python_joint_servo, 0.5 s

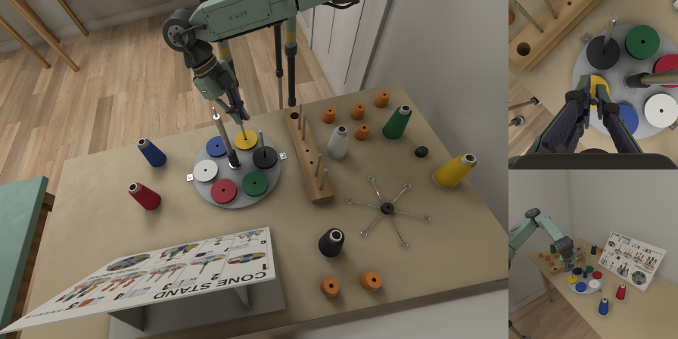R joints -33 111 83 133 85 101 36, 572 -130 132, 30 30 -91, 70 -71 0, 7. Torso joints 601. Base. Camera 1045 -108 646, -50 -2 -87, 18 97 -13
arm.servo_j([-0.581, 1.933, 1.452, 2.324, 1.477, 1.763, 0.628])
arm.gripper.move(0.007)
torso.move(0.601)
base.move(0.000, 0.000, 0.000)

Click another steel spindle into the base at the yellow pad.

arm.servo_j([-0.581, 1.929, 1.463, 2.333, 1.486, 1.758, 0.620])
arm.gripper.move(0.000)
